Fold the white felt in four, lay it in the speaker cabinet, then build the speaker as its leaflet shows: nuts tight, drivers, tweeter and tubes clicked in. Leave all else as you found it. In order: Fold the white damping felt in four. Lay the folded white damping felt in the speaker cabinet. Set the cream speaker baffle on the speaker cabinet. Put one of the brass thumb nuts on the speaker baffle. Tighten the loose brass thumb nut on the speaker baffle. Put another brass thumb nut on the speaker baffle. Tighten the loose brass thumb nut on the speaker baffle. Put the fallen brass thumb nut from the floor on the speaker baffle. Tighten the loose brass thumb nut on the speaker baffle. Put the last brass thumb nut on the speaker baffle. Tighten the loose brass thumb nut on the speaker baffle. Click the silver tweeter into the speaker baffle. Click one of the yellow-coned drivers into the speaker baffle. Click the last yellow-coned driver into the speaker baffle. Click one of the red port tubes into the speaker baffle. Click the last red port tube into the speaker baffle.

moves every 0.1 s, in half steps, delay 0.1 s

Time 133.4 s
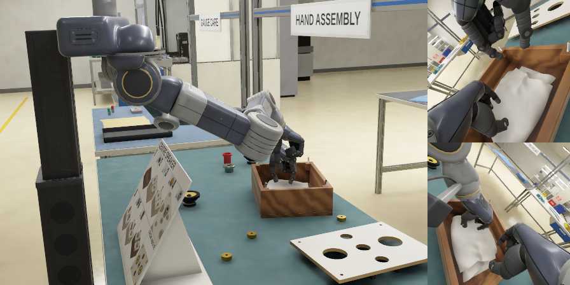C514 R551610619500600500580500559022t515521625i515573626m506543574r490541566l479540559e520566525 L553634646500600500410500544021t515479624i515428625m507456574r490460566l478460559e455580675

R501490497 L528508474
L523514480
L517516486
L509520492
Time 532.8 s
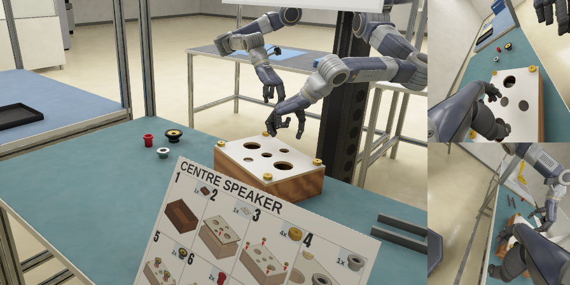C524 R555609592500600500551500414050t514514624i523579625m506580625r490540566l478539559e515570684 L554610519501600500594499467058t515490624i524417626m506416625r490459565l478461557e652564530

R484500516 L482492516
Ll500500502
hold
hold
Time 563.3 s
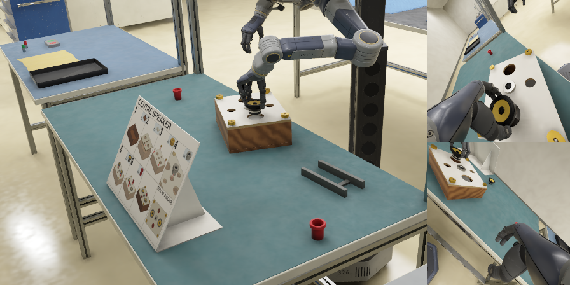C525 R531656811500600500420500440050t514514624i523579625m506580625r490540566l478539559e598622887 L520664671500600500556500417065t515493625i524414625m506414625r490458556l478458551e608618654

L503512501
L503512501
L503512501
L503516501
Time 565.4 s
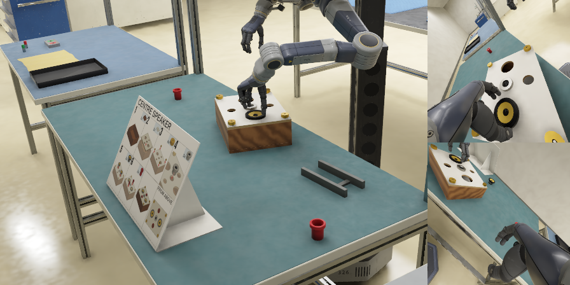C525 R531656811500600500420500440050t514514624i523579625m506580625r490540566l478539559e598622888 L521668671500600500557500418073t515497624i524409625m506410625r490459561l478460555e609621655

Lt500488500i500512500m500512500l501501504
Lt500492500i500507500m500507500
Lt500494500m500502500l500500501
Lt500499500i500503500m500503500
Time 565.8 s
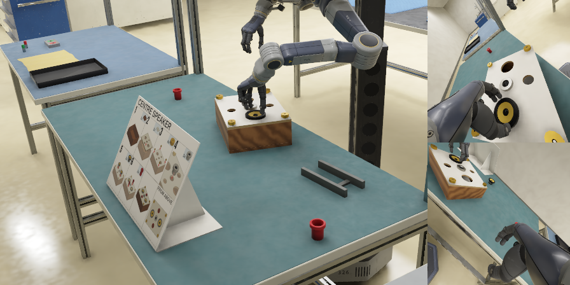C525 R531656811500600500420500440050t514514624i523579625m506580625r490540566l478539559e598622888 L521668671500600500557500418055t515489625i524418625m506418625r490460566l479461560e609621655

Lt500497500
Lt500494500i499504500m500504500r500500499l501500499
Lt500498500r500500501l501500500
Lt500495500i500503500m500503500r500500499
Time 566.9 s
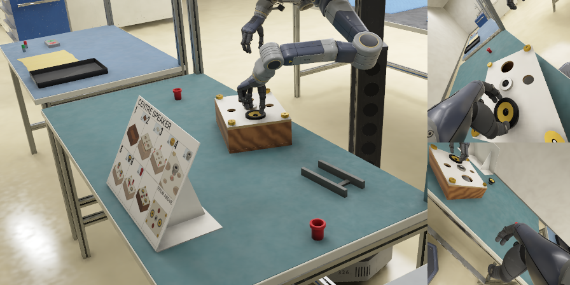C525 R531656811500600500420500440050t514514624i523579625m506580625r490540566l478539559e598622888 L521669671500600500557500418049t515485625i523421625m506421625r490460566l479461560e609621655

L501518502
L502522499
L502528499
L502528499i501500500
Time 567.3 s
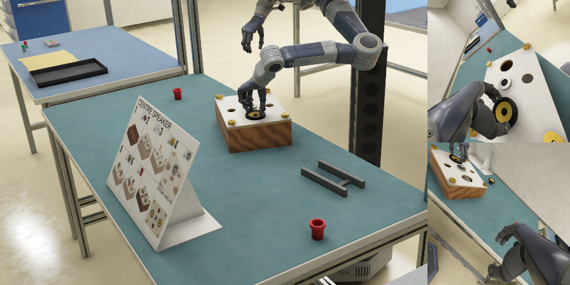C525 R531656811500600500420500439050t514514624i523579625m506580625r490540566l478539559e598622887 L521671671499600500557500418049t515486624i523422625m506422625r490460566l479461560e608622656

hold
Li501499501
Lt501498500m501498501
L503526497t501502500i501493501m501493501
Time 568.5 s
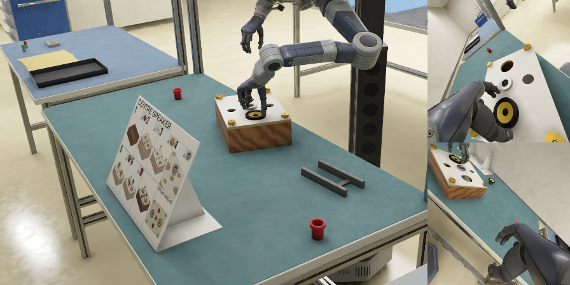C525 R531656811500600500420500440050t514514624i523579625m506580625r490540566l478539559e598622888 L521670671500600500557500418079t515499624i524404625m507406625r490460566l479461560e609621655

L502506499
L500512500
L503514501
L503514501
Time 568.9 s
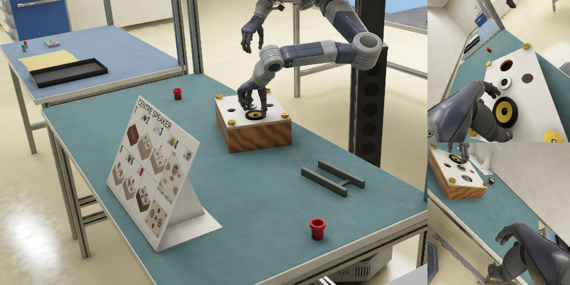C525 R531656811500600500420500440050t514514624i523579625m506580625r490540566l478539559e598622888 L521671671500600500557500418076t515499624i524408626m507408625r490460566l479461560e609621656

L503508501
hold
hold
Lt500494500i500504500m500505500
hold
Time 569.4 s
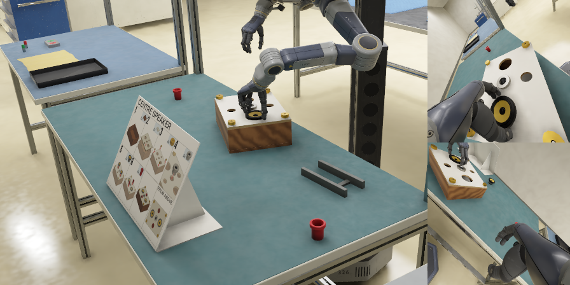C525 R531656811500600500420500440050t514514624i523579625m506580625r490540566l478539559e598622888 L521673671500600500557500418076t515499624i524408626m507408625r490460566l479461560e609622656

L502500499i500504500m500505500
Lt501500500i500504500m500505500
Lt500501500i500504500m500501500
Lt500497500i500501500
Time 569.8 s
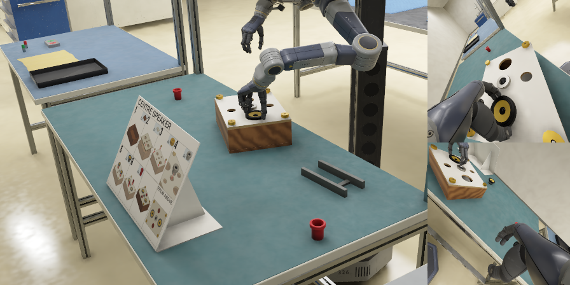C525 R531656811500600500420500440050t514514624i523579625m506580625r490540566l478539559e598622888 L521673671500600500557500418068t515496624i524412626m507412625r490460566l479461560e609622656

Lt500489500i500501500m500503500r500500498l500499499
Lt500484500i500504500m500505500r500500497l500500497
Lt501484500i500506500m499507500l501500497
Lt501484499i499508500m499509499r500500497l501500497
Lr500500497l501499497
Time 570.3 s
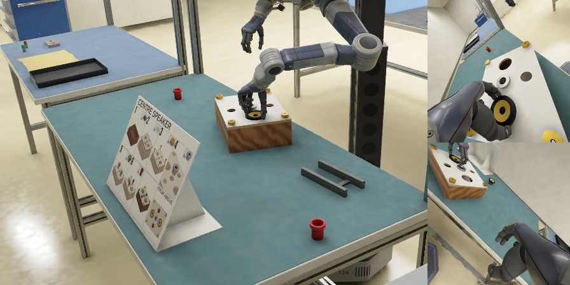C525 R531656811500600500420500440050t514514624i523579625m506580625r490540566l478539559e598622888 L521673671500600500557500418066t515493624i524412625m507412625r490460564l479461557e609622656

Lm500509499
L501498502r500500497l500500498
L501492502l500500498
L501488502
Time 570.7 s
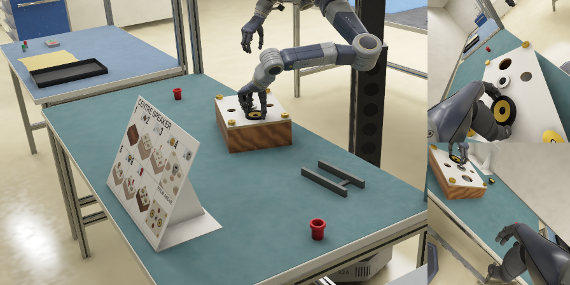C525 R531656811500600500420500440050t514514624i523579625m506580625r490540566l478539559e598622887 L521673671500600500557500418065t515493624i524413625m506413625r490460561l479460554e609622656

L503484501m500508499r500499497l500499498
L503484501
L503492501
Lt500491499i500507499m500508499r500499499l500499499
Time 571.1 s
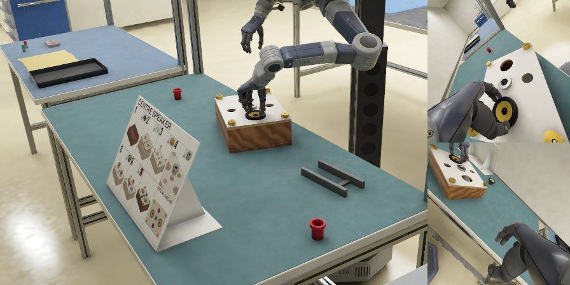C525 R531656811500600500420500440050t514514624i523579625m506580625r490540566l478539559e598622888 L521671671500600500557500418047t516481624i523419625m506419624r490459557l479460552e609622656

Lt500492499i500508499m500508500r500498499
Lt499501501i501505500m500503501r500501509l500502508
Lt499502502i501504501m500503502
Lt499501502i501503501m500503501
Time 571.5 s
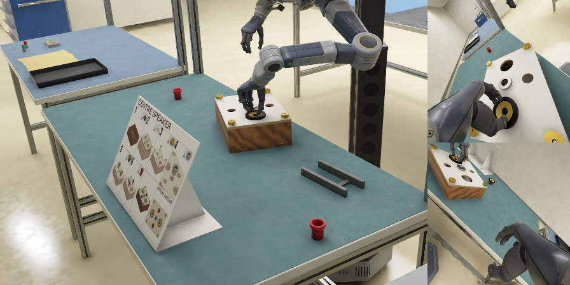C525 R531656811500600500420500440050t514514624i523579625m506580625r490540566l478539559e598622888 L520671671500600500557500418031t516473623i523427625m506427624r490458558l478459553e608622656

Li500505500m500505500
Lt500509500i500494500m500494500
Lt500521499i500484500m500484500
L500494500500498500500t500533498i500476500m500476500
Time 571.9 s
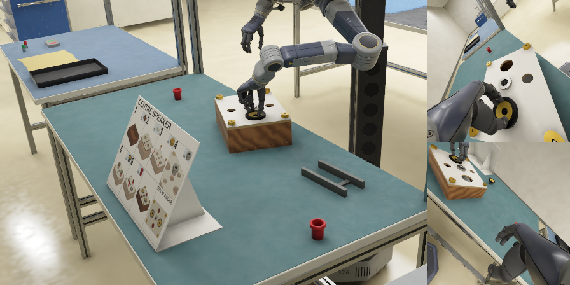C525 R531656811500600500420500440050t514514624i523579625m506580625r490540566l478539559e598622887 L521670671500600500557500418032t515476625i524429626m506429625r490460566l478461559e609622656

L498474501
L487458500500494500500t500510499
L461458500500484500500t500498501
L434466499500474500500t500495501e457484482
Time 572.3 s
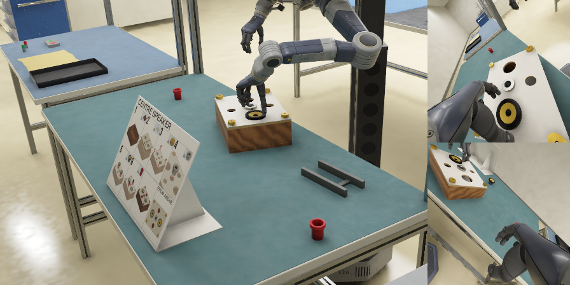C525 R531656811500600500420500440050t514514624i523579625m506580625r490540566l478539559e598622887 L519666671500600500559500419086t515507623i524406626m506406625r490460566l478461559e608620654

L412480499500466500500e442484481
L401490497500462500500e433490487
L399498498499462503500e428492491
L399500498499462503500e426490496
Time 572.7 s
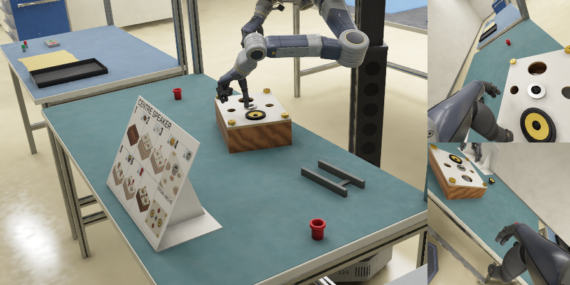C525 R531656811500600500420500440050t514514624i523579625m506580625r490540566l478539559e598622887 L501661670501600500576500435082t515502624i524405626m506405625r490460566l478461559e595617651

L399504498499462503500e422490502
L399508498499462503500e419490507
L399512498499462503500e417490512
L399514498498462501500e415488517
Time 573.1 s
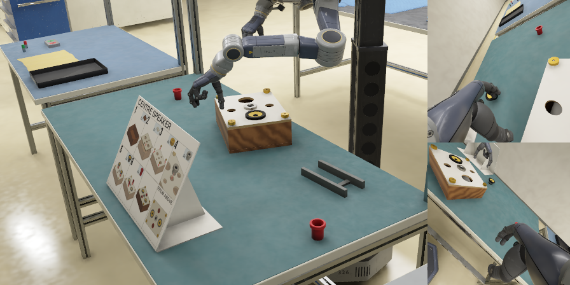C525 R531656811500600500420500440050t514514624i523579625m506580625r490540566l478539559e598621887 L478662670501600500591500459082t515502624i524405626m506405625r490460566l478461559e578614651

L399518498498462501500e411488525
L401522497499460503500e412490533
L403528498499460503500e412490544
L409534498499466503500
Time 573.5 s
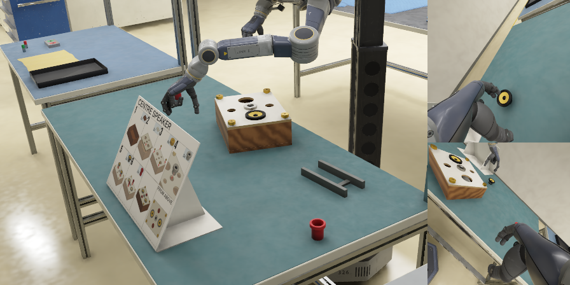C525 R531656811500600500420500440050t514514624i523579625m506580625r490540566l478539559e598622888 L456666669501600501599499487082t515502624i524405626m506405625r490460566l478461559e559612656

L424544497498478501500
L444550498498490501500
L471548498
L493536498
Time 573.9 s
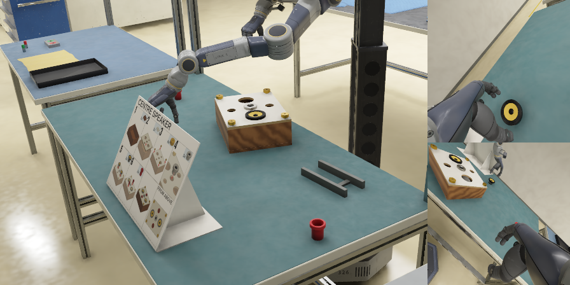C525 R531656811500600500420500440050t514514624i523579625m506580625r490540566l478539559e598622887 L439675669501600501600499504082t515502624i524405626m506405625r490460566l478461559e542612669

L503518497
hold
L504500499
hold
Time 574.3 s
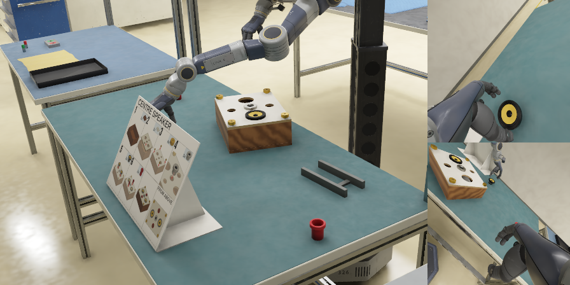C525 R531656811500600500420500440050t514514624i523579625m506580625r490540566l478539559e599622887 L437680669500600500600500504082t515502624i524405626m506405625r490460566l478461559e540613672

hold
L503514501
L502530499
L503534501
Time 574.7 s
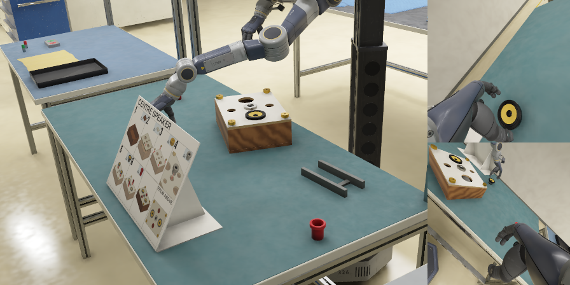C525 R531656811500600500420500440050t514514624i523579625m506580625r490540566l478539559e598622887 L437682669500600500600500504082t515502624i524405626m506405625r490460566l478461559e539614672

L501530502
L502526499
L503522501
L503512501
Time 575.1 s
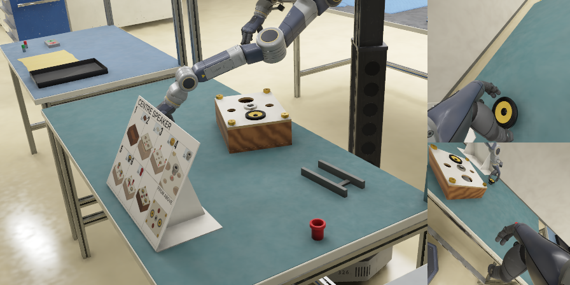C525 R531656811500600500420500440050t514514624i523579625m506580625r490540566l478539559e598622887 L437689669500600500600500504082t515502624i524405626m506405625r490460566l478461559e538617676

L503502501
hold
hold
hold
hold
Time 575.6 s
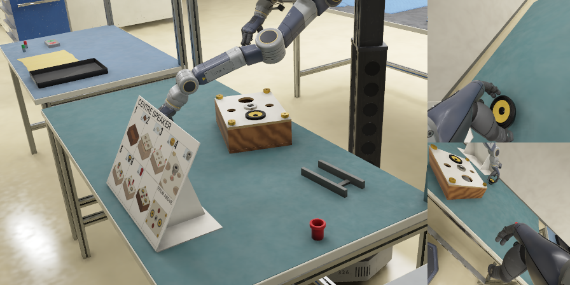C525 R531656811500600500420500440050t514514624i523579625m506580625r490540566l478539559e599622887 L437691669500600500600500504082t515502624i524405626m506405625r490460566l478461559e537617678

L504498500
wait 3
Lt500495500i500504500m500505500
hold
Li500504500m500505500
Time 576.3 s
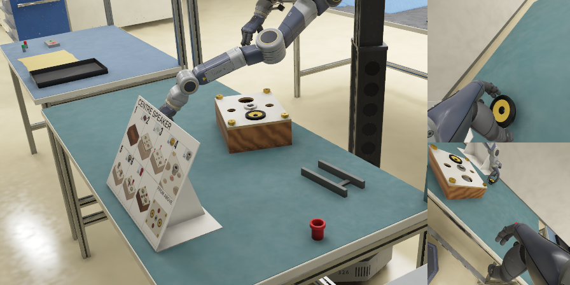C525 R531656811500600500420500440050t514514624i523579625m506580625r490540566l478539559e598622887 L437691668500600500600500504080t515501624i524406626m506406625r490460566l478461559e537617677

Lt500496500i500504500m500505500
Lt500496500i500504500m500505500
Lt500496500i500504500m500505500
Lt500501500i500504500m500501500
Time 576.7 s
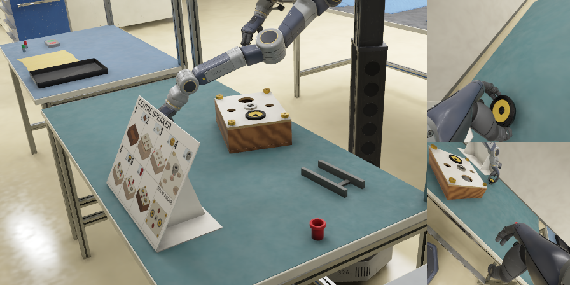C525 R531656811500600500420500440050t514514624i523579625m506580625r490540566l478539559e598622887 L437691668500600500600500504068t515496624i524412626m506413625r490460566l478461559e537617677

Lt500499500i499500500
Lt500491500i500503500m500504499r500500499l501500499
Lt501482500i499506500m500508499r500500497l501500497
Lt501477499i500509500m500510499
Lt501479499i499509500r500500497
Lt501479498i499511499m500512498r500500497l501499497
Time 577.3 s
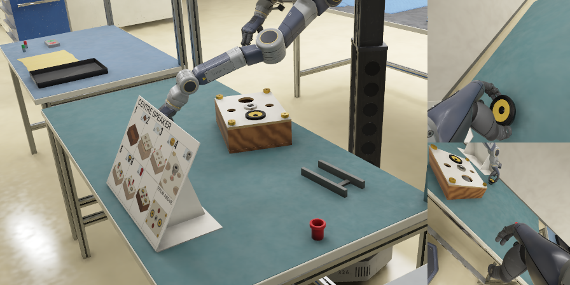C525 R531656811500600500420500440050t514514624i523579625m506580625r490540566l478539559e598622887 L437691668500600500600500504065t515494625i524413625m506413625r490460563l479461557e537617677

L503498501498498501500
Lr500500497
Li499510500m500511499r500500497l500500498
L503496501
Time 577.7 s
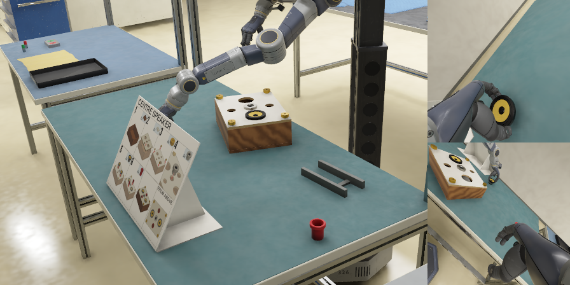C525 R531656811500600500420500440050t514514624i523579625m506580625r490540566l478539559e598622887 L437691668500600499600500505065t515494624i524414625m506414625r491460560l480460554e538617677

hold
Lr499499498l500499498
hold
L503486501
L503466501
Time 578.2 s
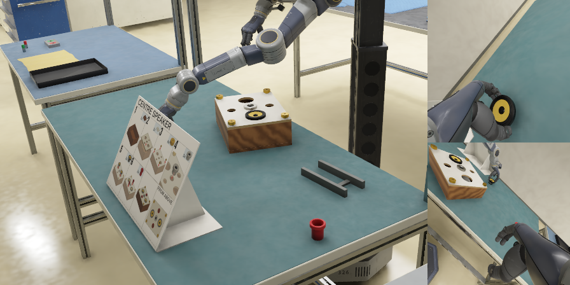C525 R531656811500600500420500440050t514514624i523579625m506580625r490540566l478539559e598622887 L437691669500600499600500505065t515494624i524414625m506414625r490459557l479459551e538617677

L510446505501502502500t500479498r500498499l500499500e516480464
L523436510
L542432521
L561432532500498500500
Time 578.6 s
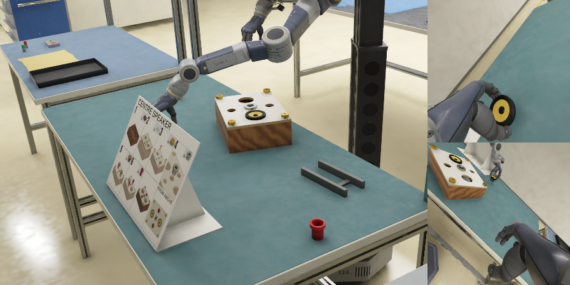C525 R531656811500600500420500439050t514514624i523579625m506580625r490540566l478539559e599621887 L440679670499600500600501504065t515494624i524414625m506414625r490458556l478458551e542614670

L578438541
L583444545501498497500e561488453
L587452548e558488461
L589458550
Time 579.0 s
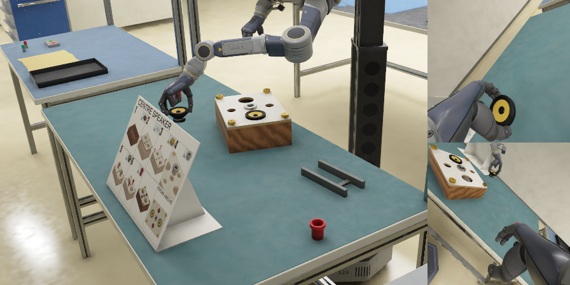C525 R531656811500600500420500440050t514514624i523579625m506580625r490540566l478539559e599622887 L456667679499600499600501506065t515494624i524414625m506414625r490458556l478458551e556612657

L592464551
L592468551502498499500
L592470551e548504486
L592474551e543498488
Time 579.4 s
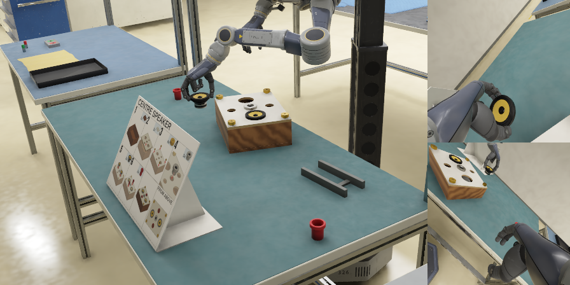C525 R531656811500600500420500439050t514514624i523579625m506580625r490540566l478539559e598622888 L476659690499600500600501507065t515494624i524414625m506414625r490458556l478458551e570613652

L593478553499500498500
L594480552499498498500
L594486552
L594494552e535512502
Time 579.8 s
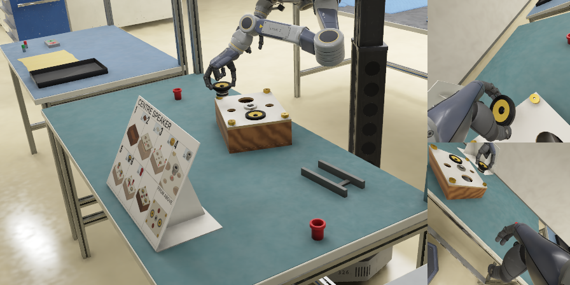C525 R531656811500600500420500440050t514514624i523579625m506580625r490540566l478539559e598622888 L496655701499600499600501508065t515494624i524414625m506414625r490458556l478458551e580614650

L587506548e534516504
L572522539e533520509
L551534528e527520509
L527536515
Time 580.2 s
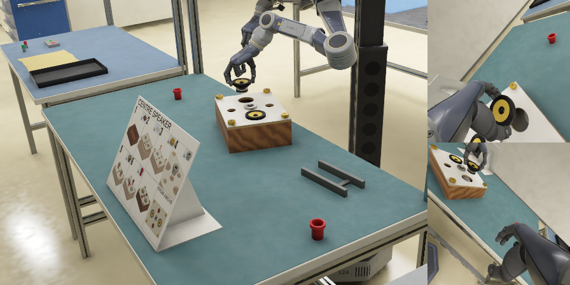C525 R531656811500600500420500439050t514514624i523579625m506580625r490540566l478539559e598621887 L513658710499600500600501508065t515494624i524414625m506414625r490458556l478458551e588618651

L511526507
hold
hold
L502498499
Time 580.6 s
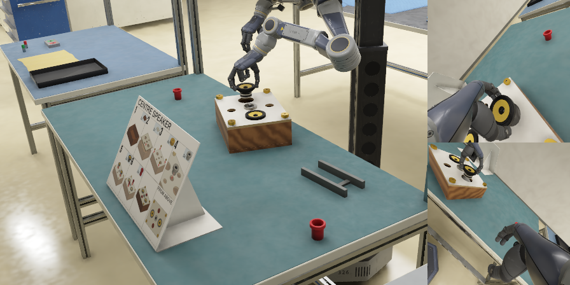C525 R531656811500600500420500440050t514514624i523579625m506580625r490540566l478539559e598622887 L515662711500600500600500508065t515494624i524414625m506414625r490458556l478458551e591621653

hold
hold
hold
L502500499
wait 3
L501500502
L501502502
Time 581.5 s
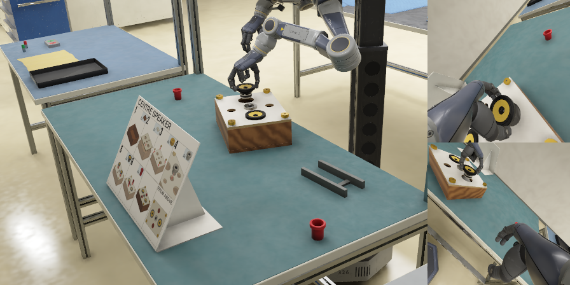C525 R531656811500600500420500440050t514514624i523579625m506580625r490540566l478539559e598622887 L515663711500600500600500508065t515494624i524414625m506414625r490458556l478458551e592621653

L501506502
L503510501
L502512499
L502512499
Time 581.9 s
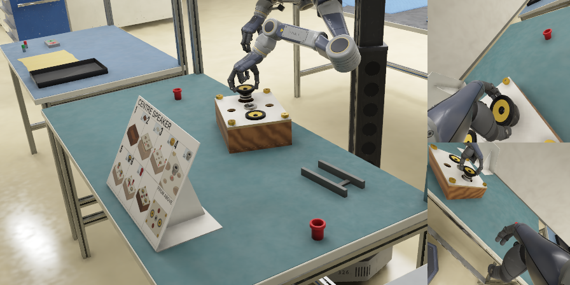C525 R531656811500600500420500440050t514514624i523579625m506580625r490540566l478539559e598622887 L515664712500600500600500508065t515494624i524414625m506414625r490458556l478458551e592621653

L503512501
L503514501
L503518501
L503522501
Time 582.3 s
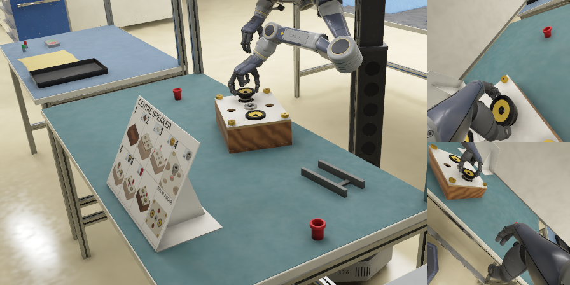C525 R531656811500600500420500440050t514514624i523579625m506580625r490540566l478539559e598622887 L515667712500600500600500508065t515494624i524414625m506414625r490458556l478458551e593622654

L502524499
L502522499t502479499m499511498
L502512499
hold
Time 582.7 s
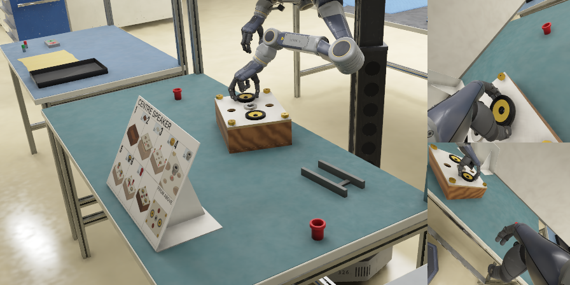C525 R531656811500600500420500440050t514514624i523579625m506580625r490540566l478539559e598622887 L515673711500600500600500508065t515494624i524414625m506414625r490458556l478458551e594624655

hold
L502502499500498500500t501484499i500507500m500508499
L502500499t500495500i500502500m500503500
L502492499t500501500i500499500m500499500
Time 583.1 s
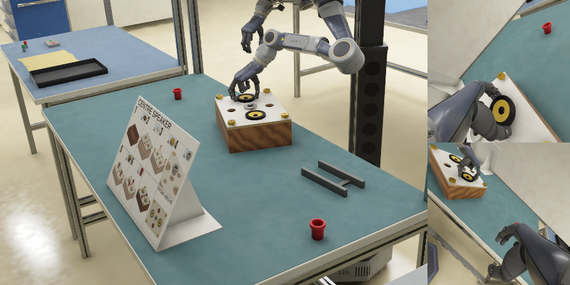C525 R531656811500600500420500440050t514514624i523579625m506580625r490540566l478539559e598622887 L515673712500600500600500509065t515494624i524414625m506414625r490458556l478458551e594624655

L503482501t500502500i500498500m500498500
L503478501t500503500i500497500m500497500
L504480499t500502500i500497500
L504488499t500501500m500497500r500502503l500501503
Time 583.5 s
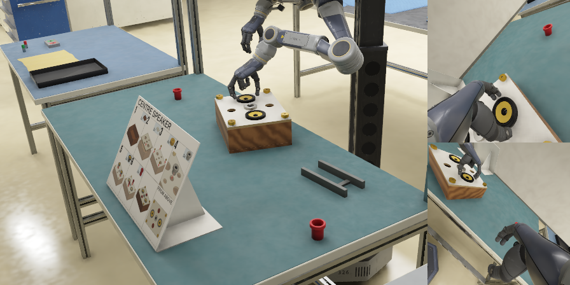C525 R531656811500600500420500440050t514514624i523579625m506580625r490540566l478539559e598622887 L515670712500600500600500509071t515497624i524411625m506411625r490458556l478458551e594624654

Lr500502506
Lr500502506l501502506
Lr500500503
Lt500496500i500504500m500504500r500500505l501501505
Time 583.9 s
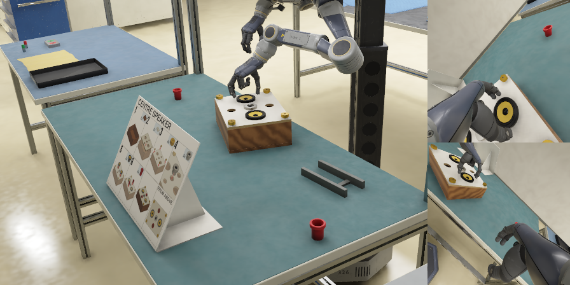C525 R531656811500600500420500440050t514514624i523579625m506580625r490540566l478539559e598622887 L515669711500600500600500509073t515497624i524410625m506409625r490460562l479460556e594623654

Lt500488500i500512500m500512500
L503498501t500496500i500501500m500504500
Lt500494500i500502500m500502500r500500501l500500499
Lt500499500i500503500m501503500l500501500
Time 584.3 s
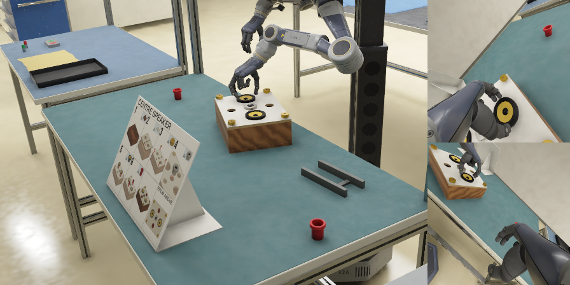C525 R531656811500600500420500440050t514514624i523579625m506580625r490540566l478539559e598622887 L515669711500600500600500509059t515490624i524415626m506416625r490460566l479461560e594623654

Lt500496500i500504500l500500501
Lt500496500i500505500m500505500l500500501
Lt500494500l500499500
Lt501487499i499507500m500506499r500500497l500500497
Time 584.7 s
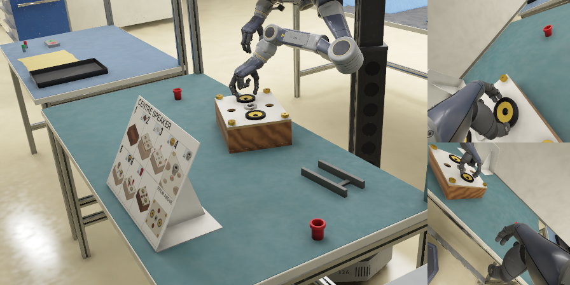C525 R531656811500600500420500440050t514514624i523579625m506580625r490540566l478539559e598622887 L515669712500600500600500509051t515486624i524420626m506420625r490460566l479461560e593623654

Lt500498500i500502500m500502500r500500499l500500499
Lt500503500i500499500m500499500r500500501
Lr500500502l500500502
L500500500500498500500i500499500
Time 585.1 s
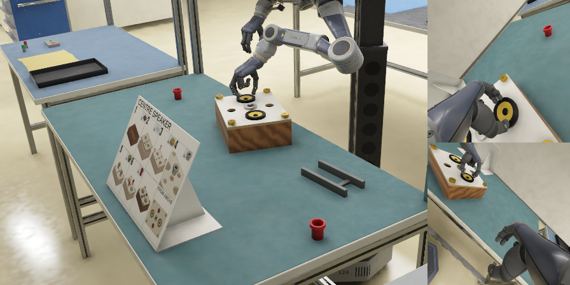C525 R531656811500600500420500440050t514514624i523579625m506580625r490540566l478539559e598622887 L515669712500600500600500509046t515483624i524422626m506422625r490460566l478461559e593623654

hold
L502500499500500500500
L502504499
L503512501
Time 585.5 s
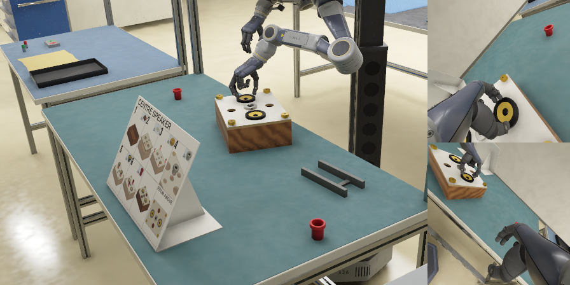C525 R531656811500600500420500440050t514514624i523579625m506580625r490540566l478539559e598622887 L515669711500600500600500510049t515485624i524422626m506421625r490460566l478461560e593624654

L503516501
L502518499
L504524499
L504530499i501499500
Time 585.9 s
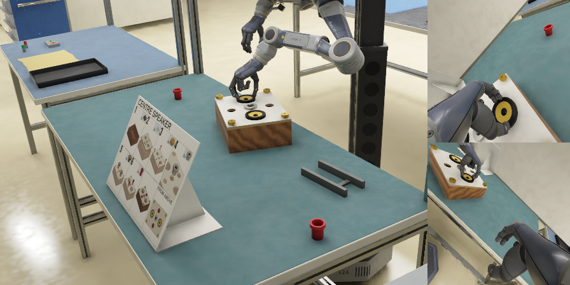C525 R531656811500600500420500440050t514514624i523579625m506580625r490540566l478539559e598622887 L515671712499600500600501510049t515485624i523422625m506421625r490460566l478461560e594624655

L504532499
hold
Lm500501501
Lt502500501
L501530497t502506501i502495500m500496501
L501522497t502516501i502485500m500486501
